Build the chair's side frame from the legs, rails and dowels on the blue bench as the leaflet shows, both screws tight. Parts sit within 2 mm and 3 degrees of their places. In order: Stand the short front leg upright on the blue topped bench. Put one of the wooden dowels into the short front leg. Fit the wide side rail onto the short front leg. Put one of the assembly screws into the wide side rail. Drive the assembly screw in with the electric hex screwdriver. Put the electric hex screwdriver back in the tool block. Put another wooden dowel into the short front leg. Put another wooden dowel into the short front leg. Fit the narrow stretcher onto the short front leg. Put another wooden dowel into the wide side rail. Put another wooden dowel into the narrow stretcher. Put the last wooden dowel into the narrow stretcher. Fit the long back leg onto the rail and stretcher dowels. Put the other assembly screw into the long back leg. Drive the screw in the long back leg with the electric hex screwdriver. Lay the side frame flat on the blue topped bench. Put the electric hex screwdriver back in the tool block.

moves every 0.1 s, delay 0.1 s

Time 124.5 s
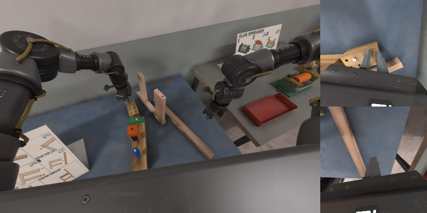C556 R562633325500600500577500564000e614532329 L447649363500600500514500599017e413545324

L500500500500500500482
hold
hold
hold
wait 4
L500497500
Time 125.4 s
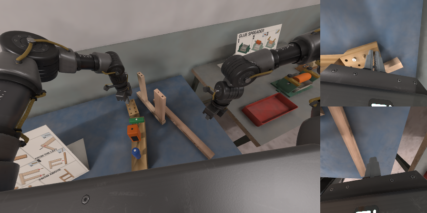C556 R562633325500600500577500564000e614532329 L447649363500600500514500599006e413545324

L500494500
L500486500
L501477499500501500500
L505465497500503500500
L510454495500506500500
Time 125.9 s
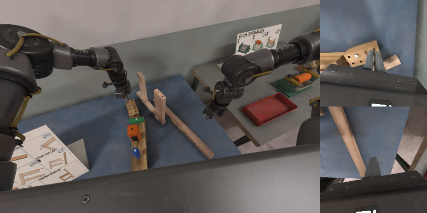C556 R562633325500600500577500564000e614532329 L447642363500600500515500599006e412542324

L519445490500511500500e505457494
L527440486500515500500e512452493
L535440483500517500500
L540443480499517500500
L545447478499517500500
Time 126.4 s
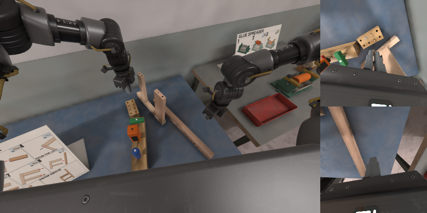C556 R562633326500600500577500564000e614533329 L459615357500600501536499593006e415522321

L549452476499517500500
L553456474499517500500
L555461473500517500500e540470488
L557469472500517500500e543475487
L557477471500516500500
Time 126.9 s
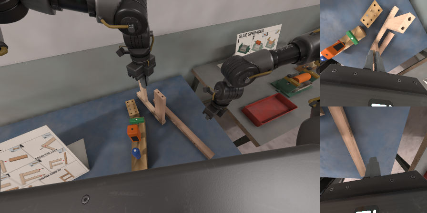C556 R562633325500600500577500564000e614532329 L485592345500600501562500579006e431505316

L547489476499513500500
L533499484499509499500
L516505493500505499500
L505505497
L500503500
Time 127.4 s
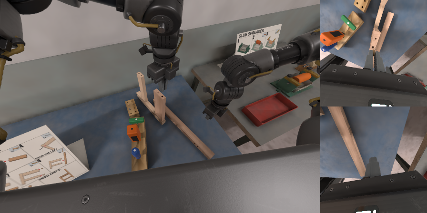C556 R562633325500600500577500564000e613532329 L502589336500600500574500567006e446501313

L499501500
hold
L500500500
hold
L499504499
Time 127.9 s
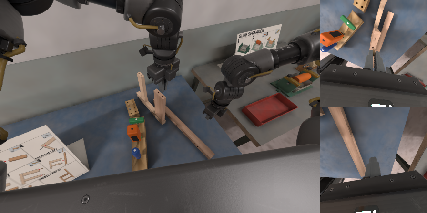C556 R562633325500600500577500564000e613532329 L502589336500600500574500567006e446501313

L499510498
L499513498
L499513499
L499511500
L500510499
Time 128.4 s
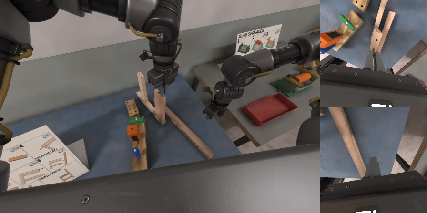C556 R562633325500600500577500564000e614532329 L502595336500600500574500567006e446504315

L500507499
L500504500
hold
hold
L499505500
